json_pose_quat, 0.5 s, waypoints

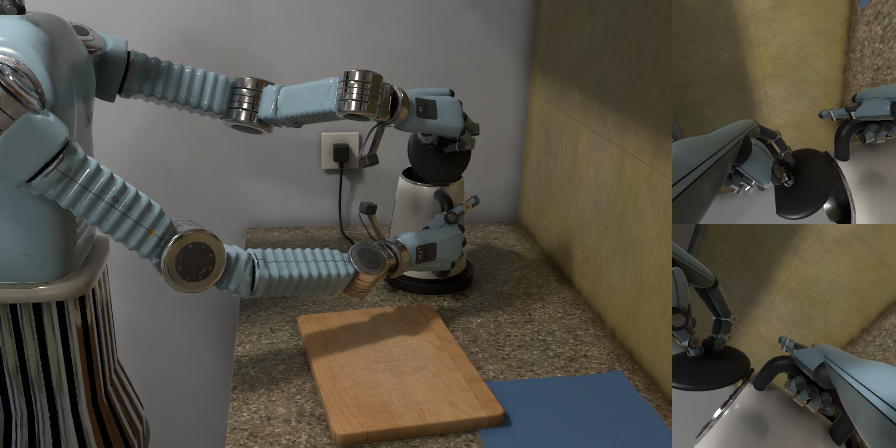R 688 148 153, 5 100 2, 100 -5 0, 0, tips 67 134 67, 24 71 69, 6 71 68, -13 71 64, -30 73 75. L 678 156 293, 0 83 -55, -100 -1 -2, 8, tips 17 -76 125, 26 -101 128, 7 -101 127, -10 -64 57, -22 -62 51. Camera 396 -1127 635, 7 93 -36, 100 -7 0
{"right": {"position": [0.688, 0.148, 0.153], "rotation": [0.491, -0.505, -0.484, -0.519], "gripper": 0.000, "thumb": [0.067, 0.134, 0.067], "index": [0.024, 0.071, 0.069], "middle": [0.006, 0.071, 0.068], "ring": [-0.013, 0.071, 0.064], "little": [-0.030, 0.073, 0.075]}, "left": {"position": [0.678, 0.156, 0.293], "rotation": [0.338, -0.629, 0.617, 0.330], "gripper": 0.008, "thumb": [0.017, -0.076, 0.125], "index": [0.026, -0.101, 0.128], "middle": [0.007, -0.101, 0.127], "ring": [-0.010, -0.064, 0.057], "little": [-0.022, -0.062, 0.051]}}

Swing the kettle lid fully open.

{"right": {"position": [0.687, 0.158, 0.155], "rotation": [0.490, -0.509, -0.491, -0.510], "thumb": [0.066, 0.134, 0.067], "index": [0.024, 0.071, 0.067], "middle": [0.006, 0.071, 0.065], "ring": [-0.013, 0.071, 0.063]}, "left": {"position": [0.678, 0.147, 0.290], "rotation": [0.359, -0.613, 0.613, 0.347], "gripper": 0.000, "thumb": [0.018, -0.090, 0.119], "index": [0.024, -0.091, 0.124], "middle": [0.007, -0.091, 0.123], "little": [-0.021, -0.062, 0.050]}}
